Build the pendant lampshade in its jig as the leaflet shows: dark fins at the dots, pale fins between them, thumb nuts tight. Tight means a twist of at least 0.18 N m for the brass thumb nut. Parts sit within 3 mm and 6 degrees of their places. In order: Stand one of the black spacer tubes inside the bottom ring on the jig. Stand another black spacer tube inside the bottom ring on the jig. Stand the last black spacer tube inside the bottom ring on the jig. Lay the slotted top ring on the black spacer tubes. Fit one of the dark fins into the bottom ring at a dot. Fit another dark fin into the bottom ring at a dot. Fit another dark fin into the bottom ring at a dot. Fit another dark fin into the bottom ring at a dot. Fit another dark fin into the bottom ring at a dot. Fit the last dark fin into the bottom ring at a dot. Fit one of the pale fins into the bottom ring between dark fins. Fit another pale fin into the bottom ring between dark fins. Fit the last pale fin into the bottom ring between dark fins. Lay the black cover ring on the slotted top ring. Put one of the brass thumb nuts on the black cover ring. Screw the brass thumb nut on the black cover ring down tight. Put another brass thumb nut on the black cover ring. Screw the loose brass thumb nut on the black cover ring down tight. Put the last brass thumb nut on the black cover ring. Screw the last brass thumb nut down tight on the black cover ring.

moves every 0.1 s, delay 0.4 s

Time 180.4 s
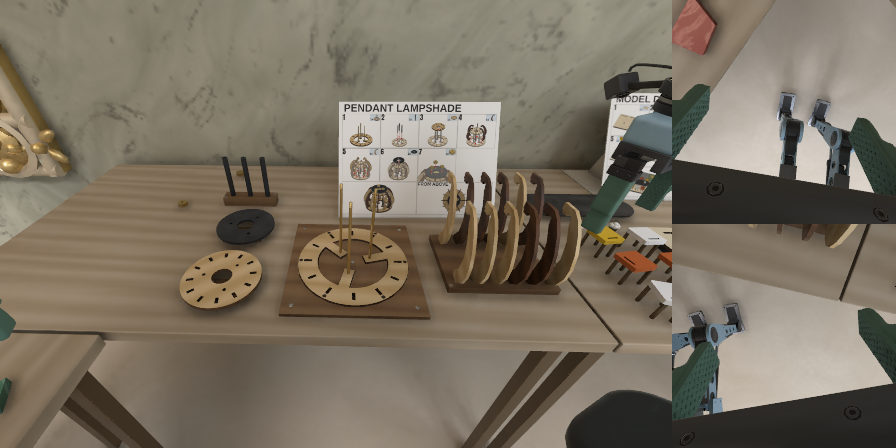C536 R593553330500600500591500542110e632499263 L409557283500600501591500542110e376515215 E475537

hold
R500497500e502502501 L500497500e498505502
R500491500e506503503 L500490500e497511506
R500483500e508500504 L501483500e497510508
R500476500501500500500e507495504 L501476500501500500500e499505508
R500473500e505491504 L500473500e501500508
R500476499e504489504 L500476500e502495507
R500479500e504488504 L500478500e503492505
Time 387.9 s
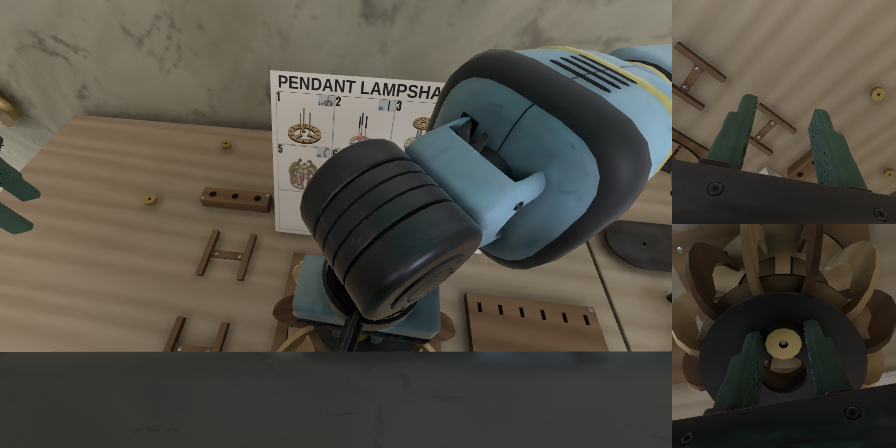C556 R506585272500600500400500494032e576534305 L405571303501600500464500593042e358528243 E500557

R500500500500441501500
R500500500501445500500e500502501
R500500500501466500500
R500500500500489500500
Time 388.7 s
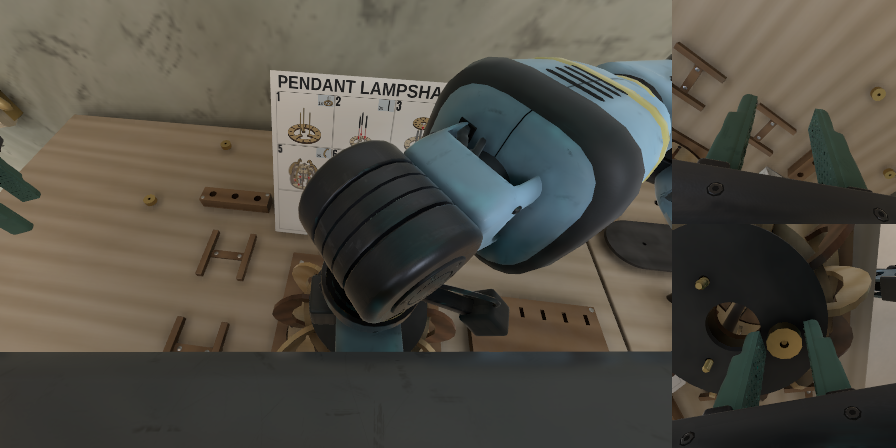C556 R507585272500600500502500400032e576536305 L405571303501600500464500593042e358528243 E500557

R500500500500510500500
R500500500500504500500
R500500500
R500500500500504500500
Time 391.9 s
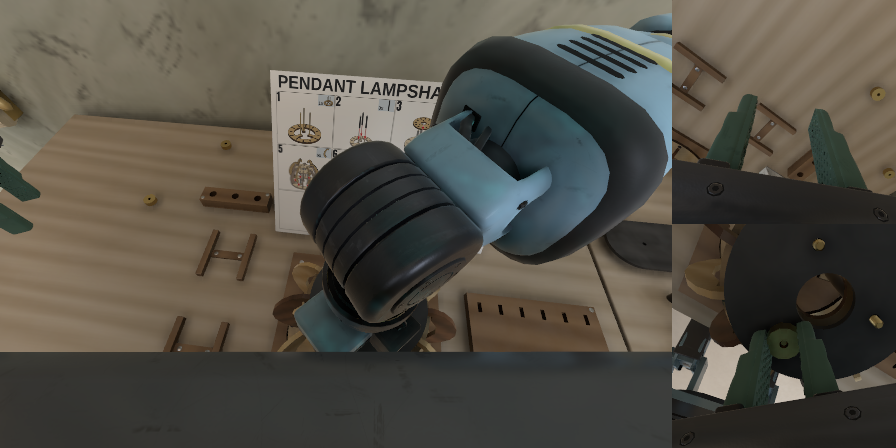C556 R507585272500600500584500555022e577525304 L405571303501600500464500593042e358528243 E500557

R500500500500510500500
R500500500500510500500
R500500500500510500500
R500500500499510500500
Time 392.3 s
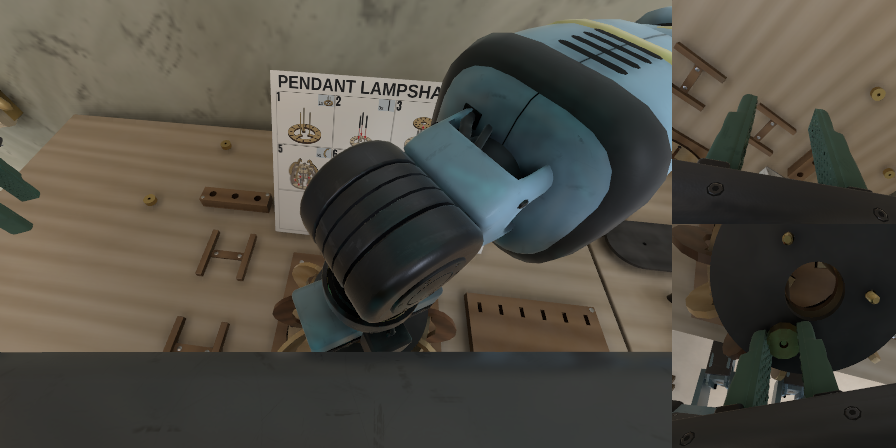C556 R507585272500600500593500536022e577524304 L405571303501600500464500593042e358528243 E500557

R500500500499510500500
R500500500500510500500
R500500500500510500500
R500500500500511500500
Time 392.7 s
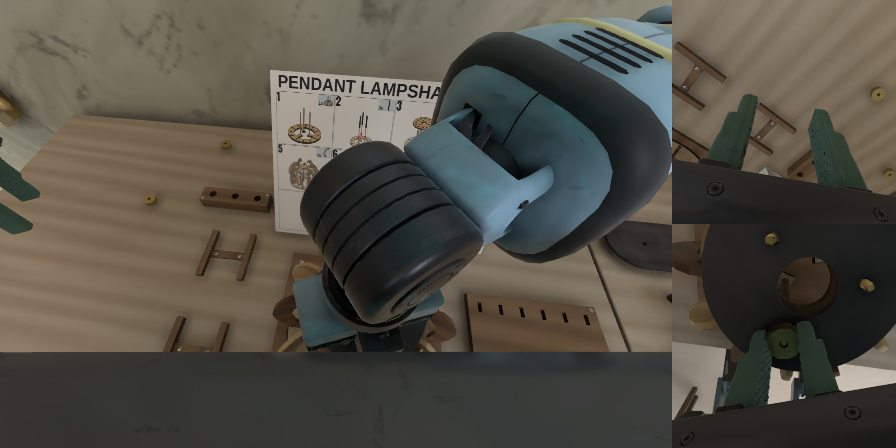C556 R507585272500600500598500522022e577524304 L405571303501600500464500593042e358528243 E500557

R500500500500511500500
R500500500500510500500
R500500500500510500500
R500500500500510500500
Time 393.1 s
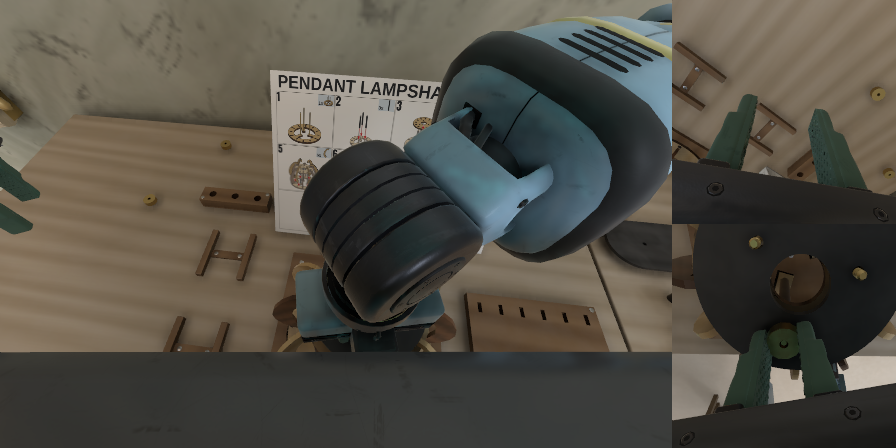C556 R507585272500600500600500508022e577523303 L405571303501600500464500593042e358528243 E500557

R500500500500510500500
R500500500500511500500
R500500500500511500500
R500500500499510500500e501495499
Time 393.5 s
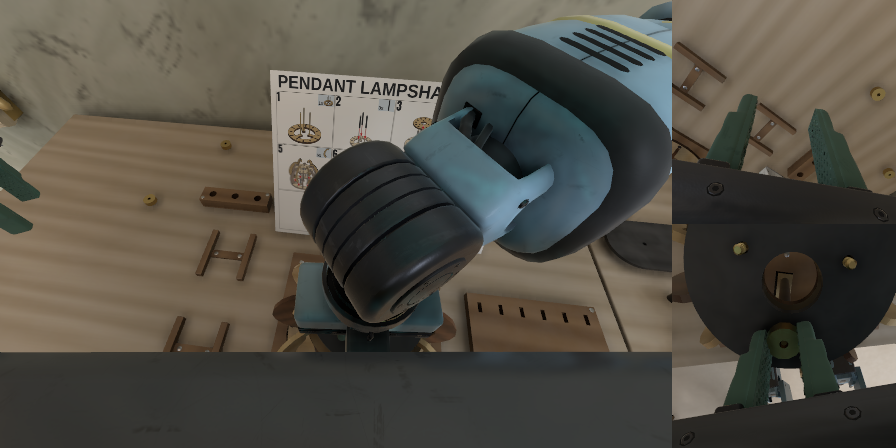C556 R507585272500600500600500493022e577523303 L405571303501600500464500593042e358528243 E500557

R500500500499510500500
R500500500500511500500
R500500500500511500500
R500500500500511500500
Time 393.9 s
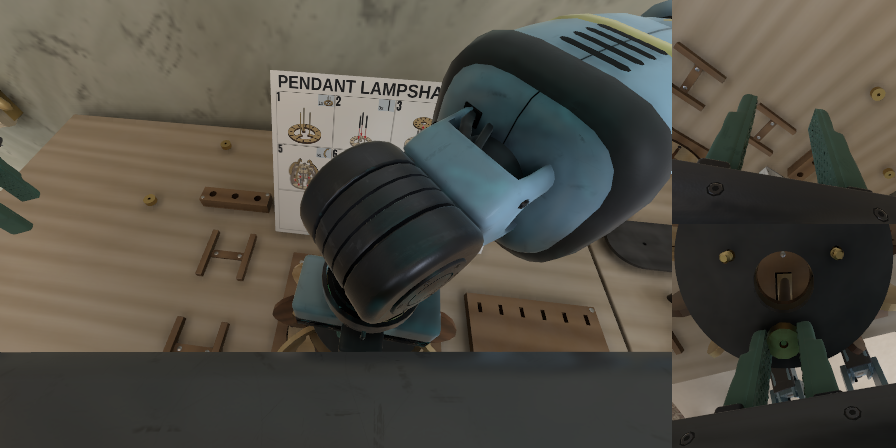C556 R507585272500600500598500479022e577522303 L405571303501600500464500593042e358528243 E500557

R500500500500511500500
R500500500500511500500
R500500500500510500500
R500500500500510500500
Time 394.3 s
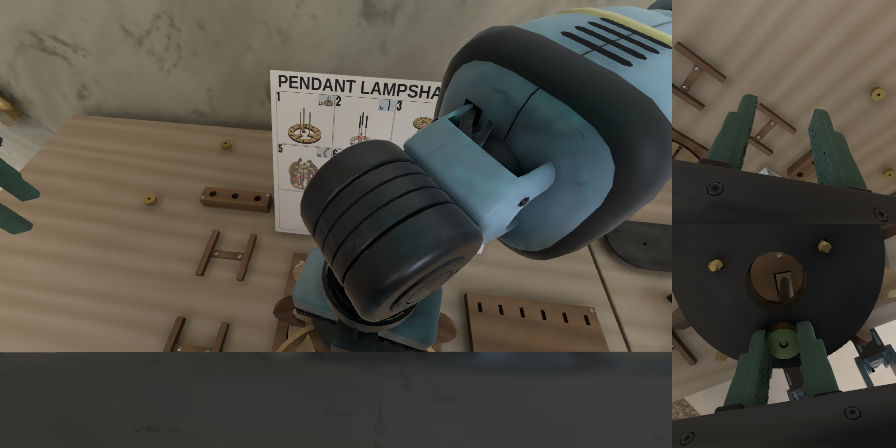C556 R507585272500600500594500465022e577521303 L405571303501600500464500593042e358528243 E500557

R500500500500511500500
R500500500500511500500
R500500500500511500500
R500500500500499500500
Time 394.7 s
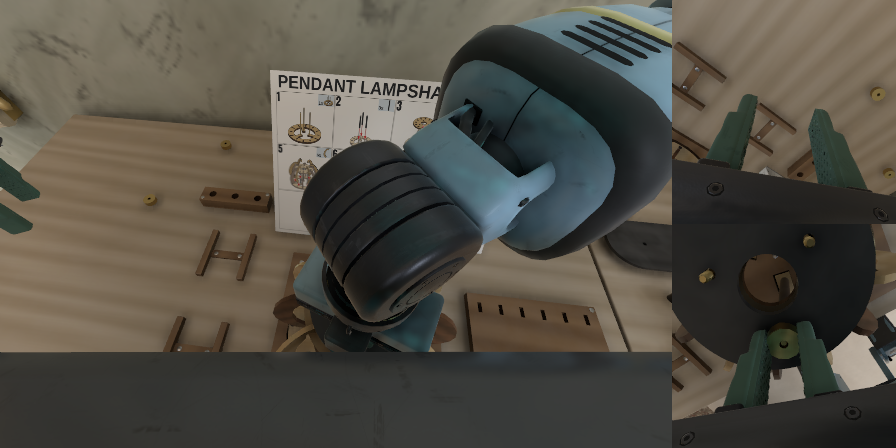C556 R506585272500600500588500452022e577520303 L405571303501600500464500593042e358528243 E500557

hold
hold
hold
hold
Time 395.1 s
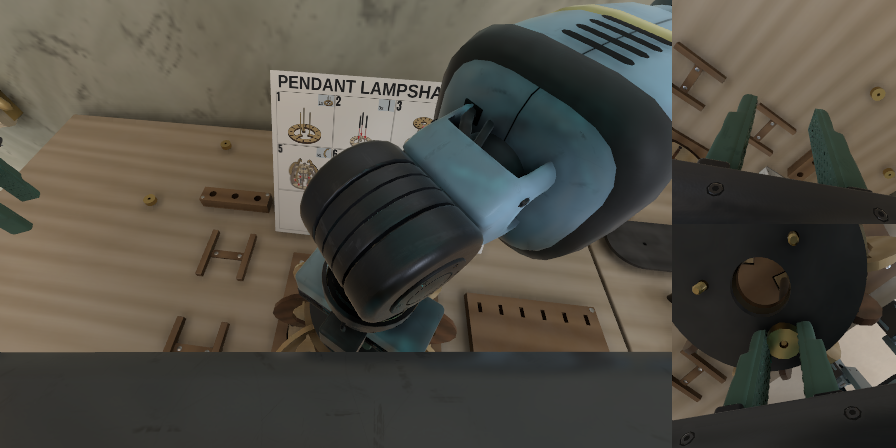C556 R506585272500600500581500441022e577520303 L405571303501600500464500593042e358528243 E500557

R500500500500499500514 L506503507502496500500
R500498500 L512507516504491499500
R500491500500500500500 L520512526507485498500
R503483501 L527516536510480498500
R517480505 L533518542512477496500
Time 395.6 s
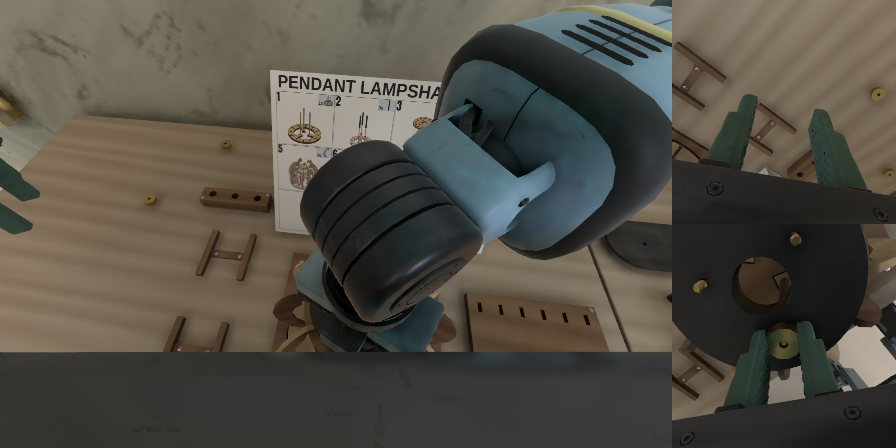C556 R507585272500600500583500445024e577520303 L405571304501600500463500593042e358528244 E500557

R534482510 L537520546513474494500e517495534
R548488514 L538520548514473493500
R556494516 L538520548514474492500
R558497517 L537520548513475490500
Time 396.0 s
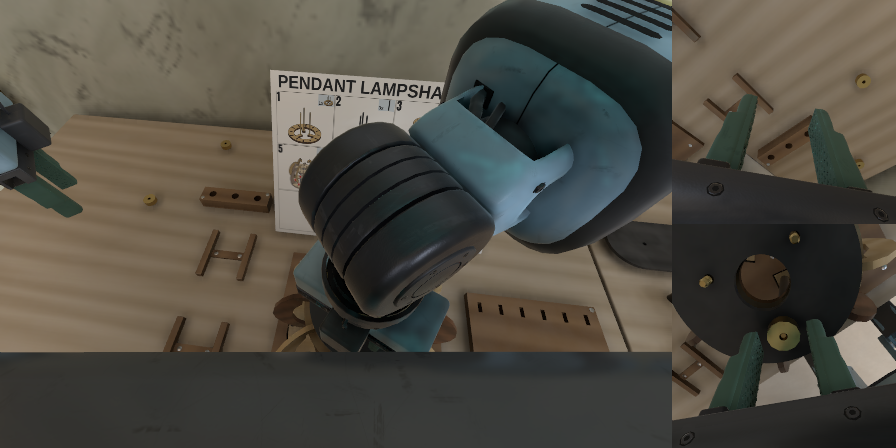C556 R508580272500600500583500445036e581517301 L415576317502599513441491581042e363526256 E500557

R559497517e564511458 L537520548513475488500
R559497517e560511452 L538520545513476488500
R558497517e552512449 L539520540513480488500
R558497517 L540521529511486491500
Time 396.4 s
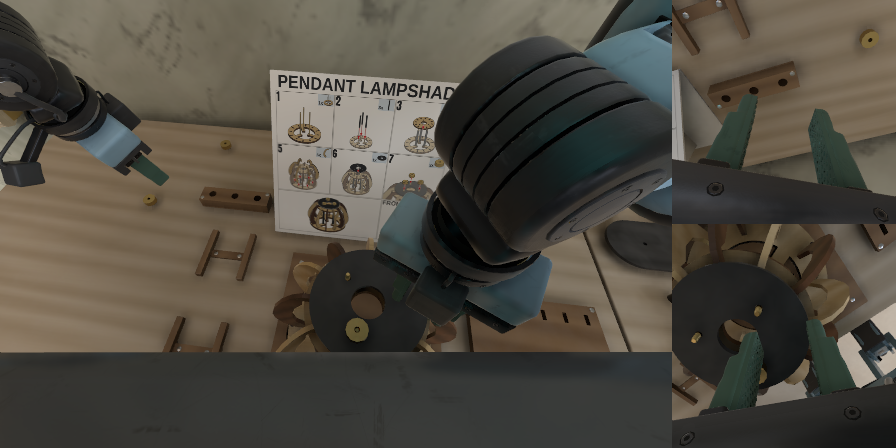C556 R529575279499600500583501445036e609520290 L431585338504594533414487549042e372527272 E500557

R558496518 L540520517509492494500
R560497518 L538516507507496497500e525512519
R560497518501500499500 L534510501505499499500e523506516
R559497518 L530504498
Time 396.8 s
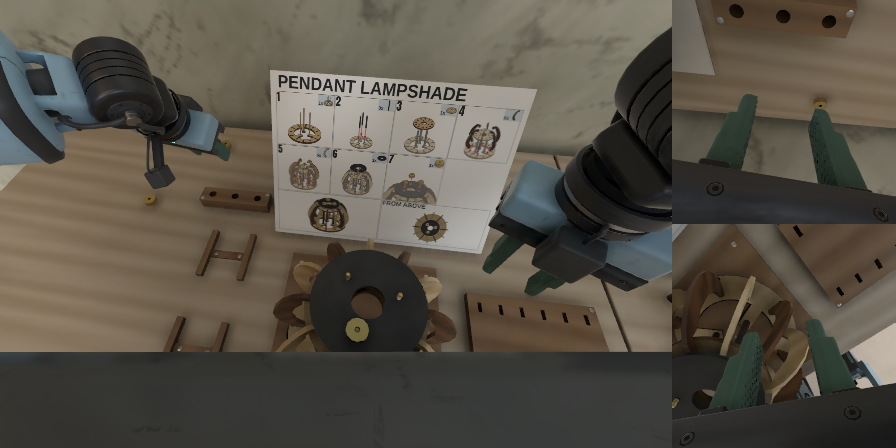C556 R555574286499600500583500445036e633526267 L447594356506586551401497517042e384533286 E500557

R557496518 L527502497
R551497516 L527500497
R543498514 L526500497
R529498510 L526499497
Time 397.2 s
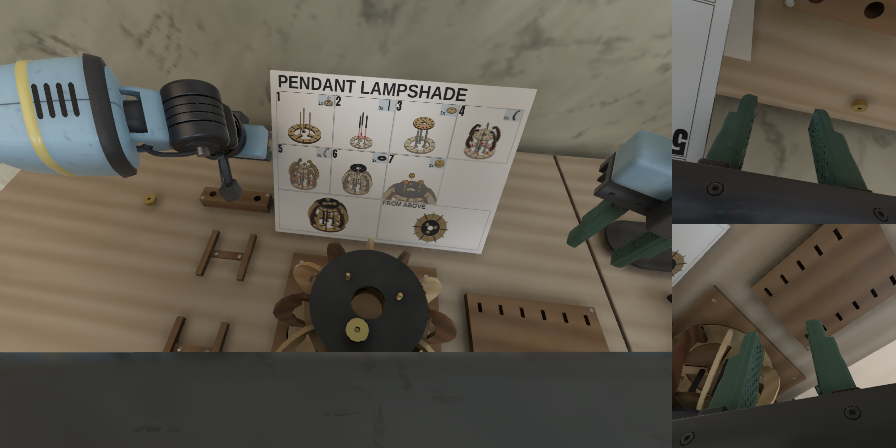C556 R581572294499600500583501445036e643531246 L463600359506581558401500512042e395537293 E500557

R515499505 L526499497e521499509
R506500503 L526500496e521498508
L526500496e522500508
L526500497e522502507
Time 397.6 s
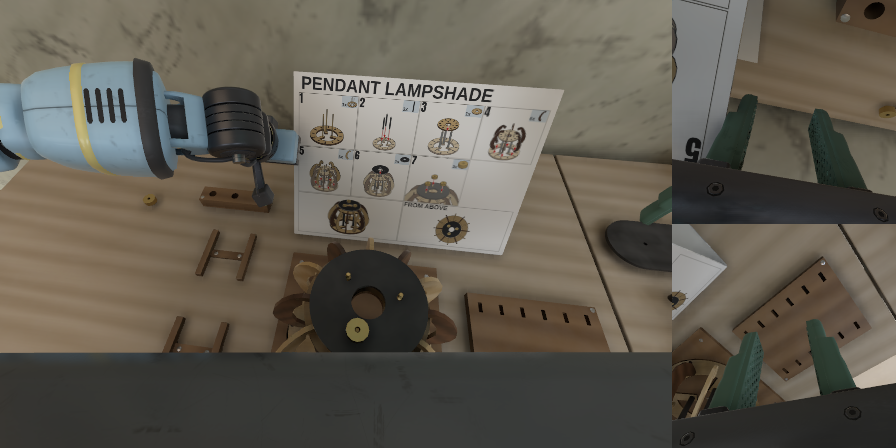C556 R602570300499600500583501445036e646534238 L475600358507581558401500512042e403538297 E500557

R500500500 L526500497e523502507
L526500497e523501506
L525501496e522502505
L521499497
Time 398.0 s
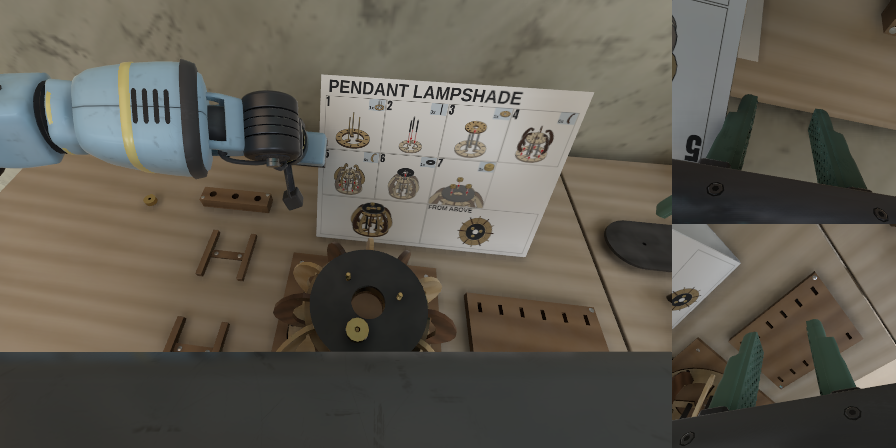C556 R605571301500600500583500445036e646534238 L487600356507581558401500512042e413538301 E500557

L514500498
L506500499
L502500500
hold
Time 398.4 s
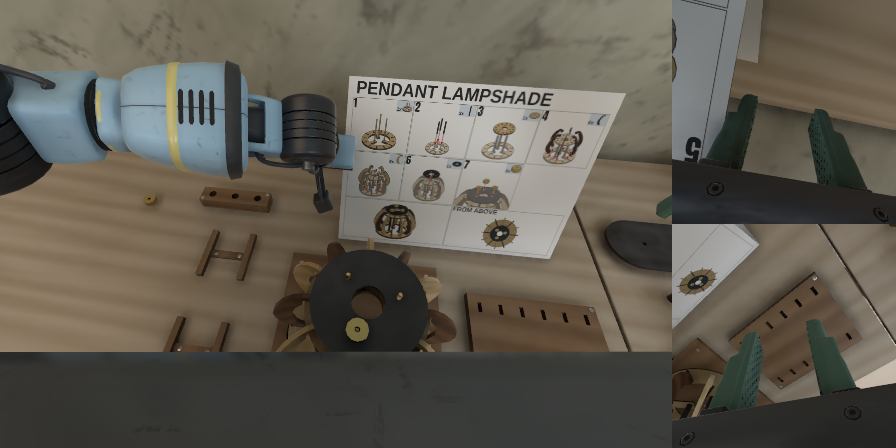C556 R605571301500600500583500445036e646534238 L498600355507581558401500512042e422539303 E500557

L500500500
L499500500
L492500500498500500500
L481499499496500500500
L468498499493500501500
L457499498489499501500
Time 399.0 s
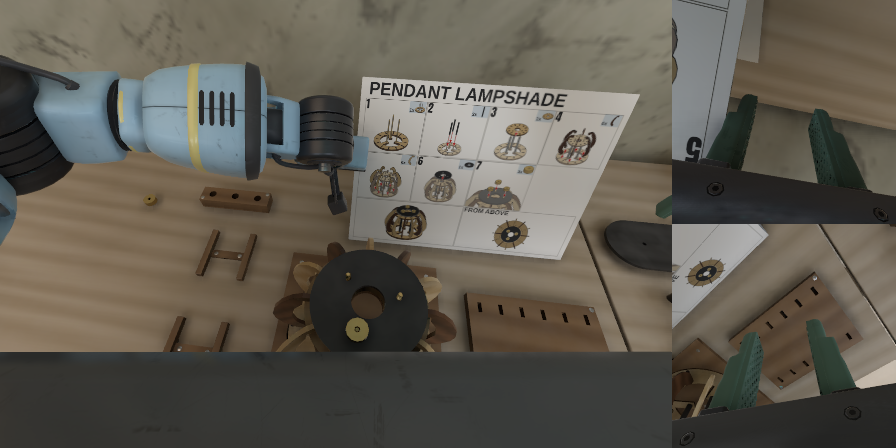C556 R605571301500600500583500445036e646534238 L500600355507581558401500512042e424539304 E500557

L448499496482497501500e465491489
L441500495475495501500e467491488
L438501495470492502500
L437505494470489502500
